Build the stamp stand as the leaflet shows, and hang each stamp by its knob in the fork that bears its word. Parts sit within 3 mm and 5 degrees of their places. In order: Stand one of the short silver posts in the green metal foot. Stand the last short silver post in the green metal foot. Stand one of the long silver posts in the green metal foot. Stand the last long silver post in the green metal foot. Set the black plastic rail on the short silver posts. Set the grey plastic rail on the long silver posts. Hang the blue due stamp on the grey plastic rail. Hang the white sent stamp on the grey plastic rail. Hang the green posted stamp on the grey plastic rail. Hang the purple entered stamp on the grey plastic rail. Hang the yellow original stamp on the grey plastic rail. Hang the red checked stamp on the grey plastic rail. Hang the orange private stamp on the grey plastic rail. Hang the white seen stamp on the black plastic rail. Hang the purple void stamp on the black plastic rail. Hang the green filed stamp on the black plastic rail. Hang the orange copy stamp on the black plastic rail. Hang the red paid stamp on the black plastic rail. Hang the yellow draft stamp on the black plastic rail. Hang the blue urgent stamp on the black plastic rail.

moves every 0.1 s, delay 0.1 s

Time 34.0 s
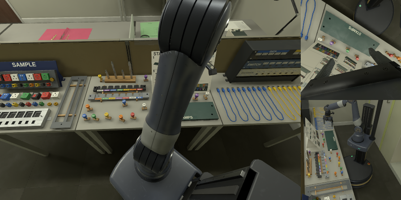C555 R555633366501600500434500425110e518530303 E452555

hold
B500500497
B500500489
B500500477
B500500466
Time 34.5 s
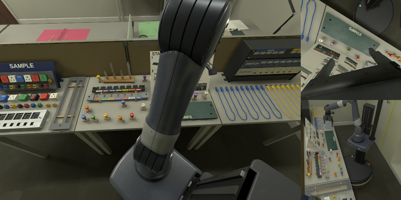C555 R555633366501600500434500425110e518530303 E452555

B500500456
B500500447
B500500440
B500500433
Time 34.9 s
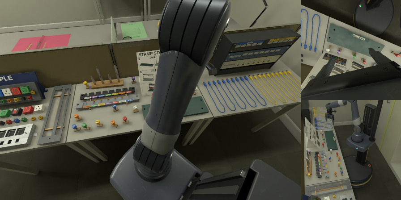C555 R555633366501600500434500425110e517530303 E452555

B500500427
B500500424
B500500423
B500500423
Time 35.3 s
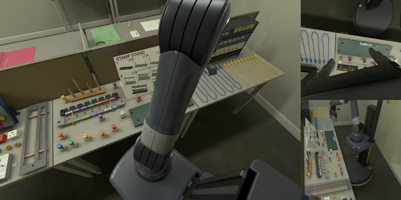C555 R555633366501600500434500425110e517530303 E452555

B500500426
B500500429
B500500433
B500500440
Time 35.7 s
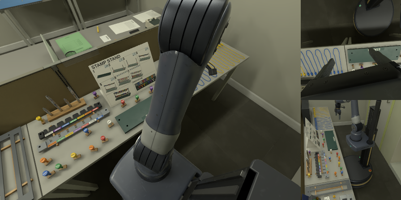C555 R555633366500600500434500425110e518530303 E452555

B500500448
B500500457
B500500467
B500500478
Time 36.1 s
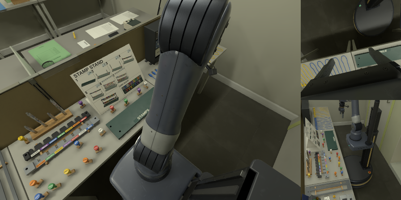C555 R555633366500600500434500425110e518530303 E452555

B500500490
hold
hold
R500499500
hold
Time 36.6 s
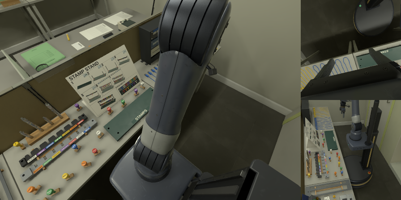C555 R555633366501600500434500425110e518530303 E452555

Re498506497
Re497511494
Re496513493
Re496514493
Re496516493
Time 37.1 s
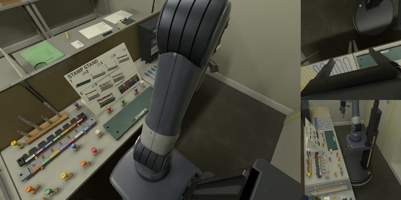C555 R555628366501600500434501425110e517530300 E452555

Re496516493
Re496516493
Re497515494
Re497514495
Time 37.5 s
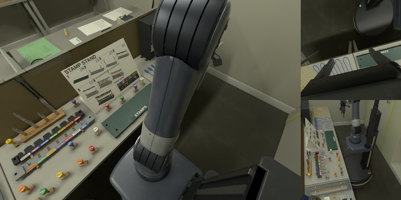C555 R555620366501600500434501425110e515529298 E452555

R499500500e498511497
Re499507498
hold
hold
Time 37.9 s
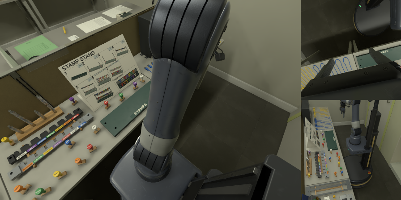C555 R554615366501600500434501425110e514528296 E452555

hold
hold
E505499
E525497
E557494
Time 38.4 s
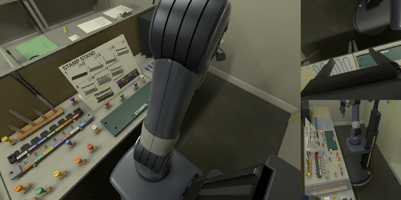C555 R556615365501600500433500426110e515528296 E452555

R500500500 E590491
E614488
E623487
E615488
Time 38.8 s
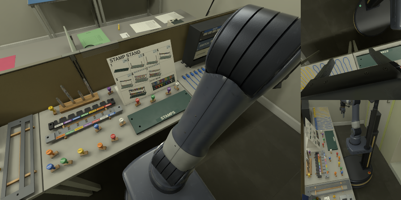C553 R604616333501600500410500457110e540529285 E475552

E591491
E556494
hold
hold
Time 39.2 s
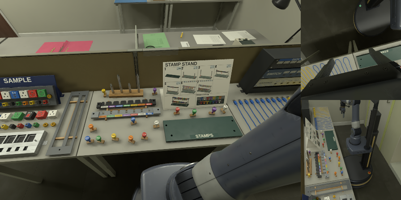C551 R635617288500600500400500493110e558530266 E496550

hold
hold
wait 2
R490500507501500500460
R478501516503500500460
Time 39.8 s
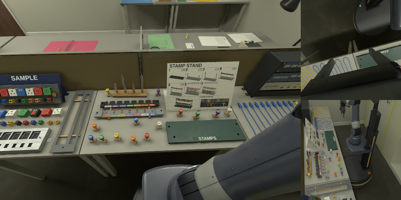C550 R636617285500600500400500495110e559530265 E497550

R466501525504500500460
R458502532505500500460
R453502536506501501460
R451502537506501501460
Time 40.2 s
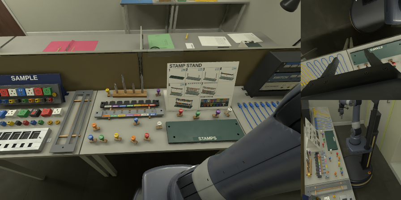C550 R623618296501600505400501495078e549528264 E497550

R452502536506500501500
R452502536506500501500
R451502537506500501500
R452502536506500501500
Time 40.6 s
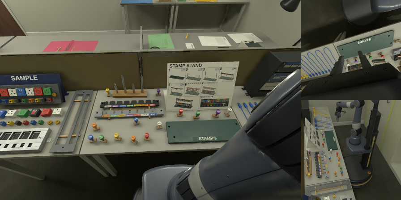C550 R602619312500599514400501495042e538527260 E497550

R452502536506501501500
R452501537505501501500
R452501537505500501500
R451502537505500501500
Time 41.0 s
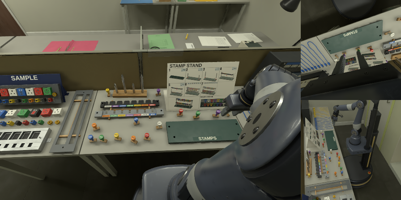C550 R581619328500598521400501496038e534527255 E497550

R452501537505500501500
R453501537505500501500
R453501537505500501500
R453502537505500501500
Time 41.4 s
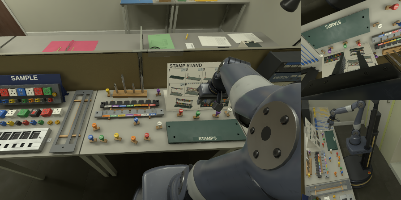C550 R557620347500596529400501497038e537527257 E497550

R452502538505500501500
R452502537505500500500
R452503537505500500500
R452504538505500501500
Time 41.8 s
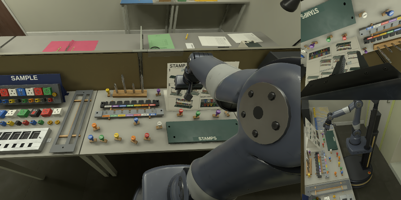C550 R539621361500594535400501497038e538527265 E497550

R453504538505500501500
R452503538506500501500
R452504538506501501500
R452505537506501501500
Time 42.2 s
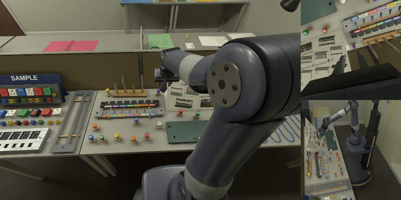C550 R517623377499591541400501497038e533530280 E497550

R453505537506500500500
R453504538506500500500
R452505538507500501500
R453505536507500501500
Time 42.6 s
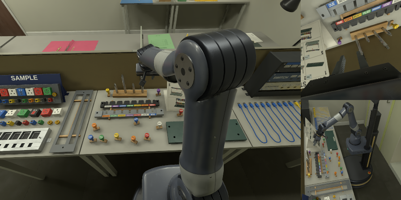C550 R496625394500587549400501498038e524535294 E497550

R458505533506500501500
R464505529505500500500
R476507520504500500500
R488509510
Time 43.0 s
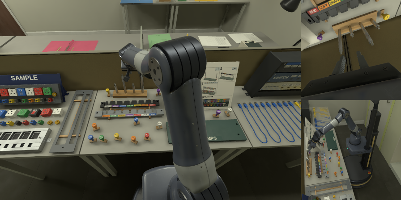C550 R477628408500583556400500499038e513544306 E497550

R496506504
hold
hold
hold
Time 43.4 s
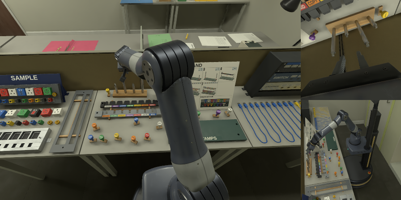C550 R474631411499582557400500499038e510547309 E497550

hold
R502499499
R503498499
R503498499
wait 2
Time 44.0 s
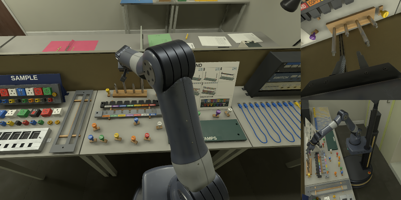C550 R475630411499582557400500499038e511547309 E497550

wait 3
R501506504
R500514509
R500525507
R501534502
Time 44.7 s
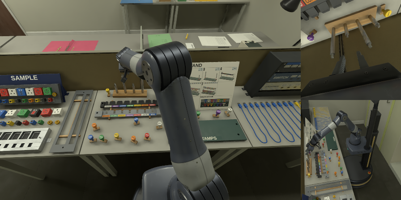C550 R474635414499582557400500499038e510549311 E497550

R501540499
R501543499
R501543499
R501538499
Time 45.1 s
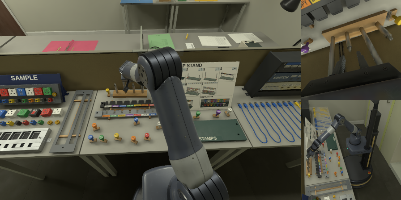C550 R474653414499582557400500498038e507556318 E497550

R501529499
R501519499
R501508499
hold
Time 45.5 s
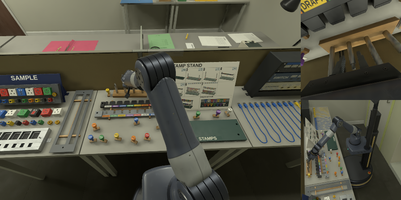C550 R474665414499582557400500498038e504562322 E497550

hold
R501499499500500500462
hold
hold
hold
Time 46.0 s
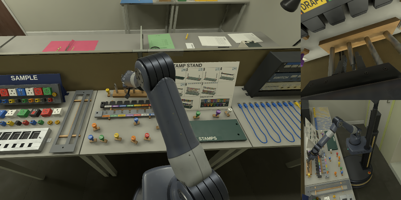C550 R474665414499582557400500498024e504562323 E497550

R501499499
hold
hold
hold
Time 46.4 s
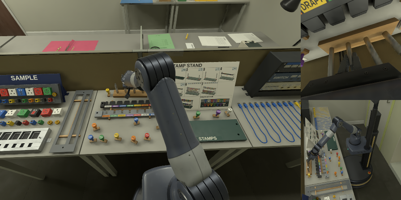C550 R474665414499582557400500498015e504562323 E497550

hold
hold
hold
hold
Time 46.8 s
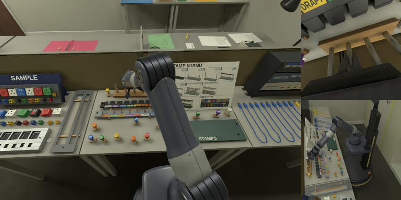C550 R474665414499582557400500498015e504562323 E497550

hold
hold
hold
R501488499
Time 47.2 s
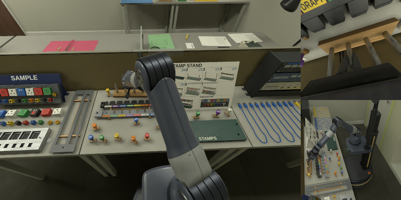C550 R474665414499582557400500498015e504562323 E497550

R501476498
R505471493
R510473485
R518473475
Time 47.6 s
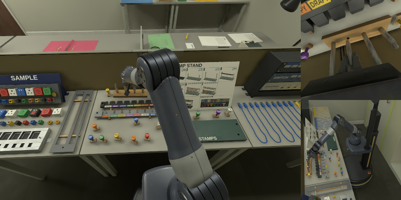C550 R476656412499582557400500498015e506557319 E497550

R526472466
R534473463
R540474462500501500500
R544478464
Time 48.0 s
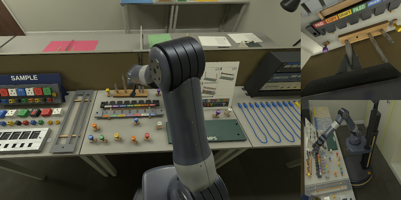C550 R488645397499582558400500498015e514544307 E497550

R545481467
R548484469500500500500
R550486471
R551489473
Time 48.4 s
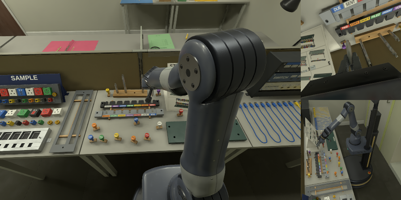C550 R508637383499582558400500498015e526533290 E497550

R552491474
R553493476
R555494477
R555496479
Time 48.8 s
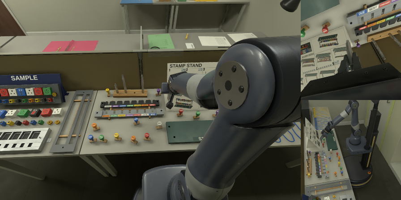C550 R531633372499582558400500499015e535529276 E497550

R557497480
R556498481500500500500
R556500481
R556501482
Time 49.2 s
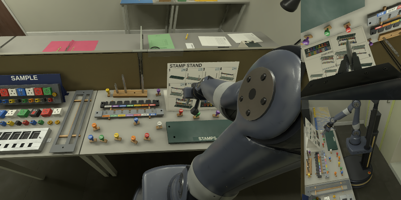C550 R558632361499581558400499499015e540528267 E497550

R557503481
R556505481
R555507481
R555509481
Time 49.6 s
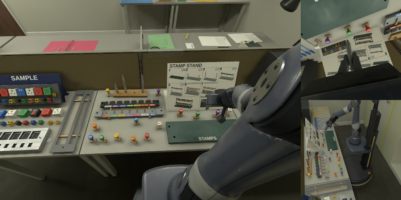C550 R579633354499581558400499499015e543528268 E497550

R555512480
R554515480
R553518480
R551522479
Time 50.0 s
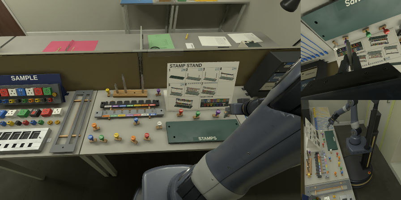C550 R603639344499582558400499499015e555530274 E497550

R546526480
R539527482
R529525486
R516521492
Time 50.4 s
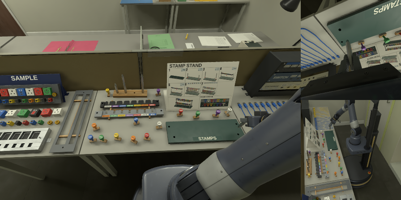C550 R622650336499582558400499498015e572536278 E497550

R507517496
R502509499
R500502500
hold
